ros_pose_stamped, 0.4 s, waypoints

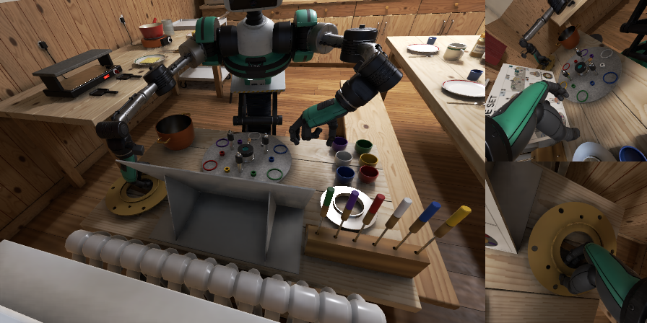R 648 -349 724, -54 30 -78, 68 -40 -62, 9, tips 15 37 122, 23 63 125, 6 60 125, -10 40 63, -21 39 57. L 652 182 884, -1 0 -100, 18 98 0, 70, tips 15 -4 125, 24 -89 125, 6 -89 125, -10 -40 66, -22 -39 60. Base. Camera 1156 61 1261, -73 -12 -67, -9 99 -7
right_pose: {position: {x: 0.6483, y: -0.3490, z: 0.7238}, orientation: {x: -0.819, y: -0.470, z: 0.169, w: 0.282}}
right_gripper: {position: 0.0093}
right_thumb: {thumb_x: 0.0154, thumb_y: 0.0372, thumb_z: 0.1225}
right_index: {index_x: 0.0229, index_y: 0.0626, index_z: 0.1248}
right_middle: {middle_x: 0.0058, middle_y: 0.0604, middle_z: 0.1245}
right_ring: {ring_x: -0.0099, ring_y: 0.0400, ring_z: 0.0630}
right_little: {little_x: -0.0210, little_y: 0.0388, little_z: 0.0571}
left_pose: {position: {x: 0.6522, y: 0.1823, z: 0.8843}, orientation: {x: -0.088, y: -0.996, z: -0.002, w: 0.003}}
left_gripper: {position: 0.0701}
left_thumb: {thumb_x: 0.0151, thumb_y: -0.0040, thumb_z: 0.1245}
left_index: {index_x: 0.0240, index_y: -0.0888, index_z: 0.1255}
left_middle: {middle_x: 0.0064, middle_y: -0.0895, middle_z: 0.1253}
left_ring: {ring_x: -0.0099, ring_y: -0.0404, ring_z: 0.0658}
left_little: {little_x: -0.0217, little_y: -0.0388, little_z: 0.0595}
base: {forward: 0.0000, left: 0.0000, turn_left: 0.000}

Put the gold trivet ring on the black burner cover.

right_pose: {position: {x: 0.6397, y: -0.3546, z: 0.7701}, orientation: {x: -0.819, y: -0.471, z: 0.168, w: 0.281}}
right_gripper: {position: 0.0000}
right_thumb: {thumb_x: 0.0169, thumb_y: 0.0515, thumb_z: 0.1174}
right_index: {index_x: 0.0224, index_y: 0.0513, index_z: 0.1215}
right_middle: {middle_x: 0.0051, middle_y: 0.0502, middle_z: 0.1193}
right_ring: {ring_x: -0.0099, ring_y: 0.0400, ring_z: 0.0594}
right_little: {little_x: -0.0204, little_y: 0.0397, little_z: 0.0540}
left_pose: {position: {x: 0.6521, y: 0.1825, z: 0.8843}, orientation: {x: -0.088, y: -0.996, z: -0.002, w: 0.003}}
left_gripper: {position: 0.0703}
left_thumb: {thumb_x: 0.0152, thumb_y: -0.0035, thumb_z: 0.1245}
left_index: {index_x: 0.0240, index_y: -0.0890, index_z: 0.1255}
left_middle: {middle_x: 0.0063, middle_y: -0.0896, middle_z: 0.1253}
left_ring: {ring_x: -0.0100, ring_y: -0.0404, ring_z: 0.0658}
left_little: {little_x: -0.0215, little_y: -0.0387, little_z: 0.0595}
